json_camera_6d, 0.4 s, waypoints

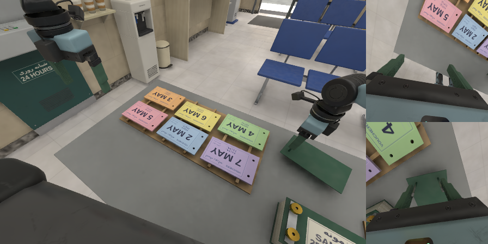R 400 61 521, 1 67 75, 76 -49 43, 69. L -252 -101 390, 0 67 74, 95 23 -20, 110. Base. Head 18 48. Camera 507, 0 -67 -74
{"right": {"position": [0.400, 0.061, 0.521], "rotation": [-0.654, -0.560, 0.509, 0.756, -0.494, 0.428], "gripper": 0.069}, "left": {"position": [-0.252, -0.101, 0.390], "rotation": [0.306, -0.709, 0.635, 0.952, 0.227, -0.205], "gripper": 0.110}, "base": [0.000, 0.000, 0.000], "head": [0.311, 0.839]}

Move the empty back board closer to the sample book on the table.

{"right": {"position": [0.400, 0.083, 0.544], "rotation": [-0.654, -0.558, 0.510, 0.756, -0.495, 0.428], "gripper": 0.058}, "left": {"position": [-0.252, -0.101, 0.390], "rotation": [0.306, -0.709, 0.635, 0.952, 0.228, -0.205], "gripper": 0.110}, "base": [0.000, 0.000, 0.000], "head": [0.311, 0.838]}
